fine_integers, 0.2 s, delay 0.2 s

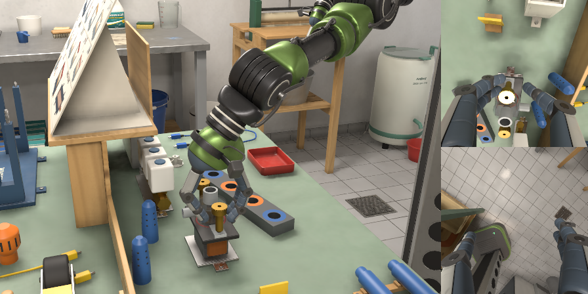R 324 -439 174, 16 -7 -98, -24 -97 3, 126, tips 0 -75 146, 12 74 147, -12 74 147. L 335 691 123, 0 -1 -100, 82 57 0, 31, tips 0 22 145, 12 -23 147, -12 -28 147. Base. Camera 123 1375 548, 26 -88 -39, -96 -29 1
32441,-43911,17376,30610,-3664,2606,12610,0,-7485,14559,1151,7363,14674,-1152,7363,14674,33495,69131,12323,14588,27795,-104,3085,0,2243,14484,1152,-2287,14693,-1152,-2817,14733,0,0,0

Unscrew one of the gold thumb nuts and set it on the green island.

32712,-44242,17142,30638,-3667,2586,12610,0,-7483,14560,1151,7361,14675,-1152,7361,14675,33717,66973,12296,14547,27817,-42,2912,0,2366,14547,1152,-2276,14699,-1152,-2158,14647,5,-22,-15
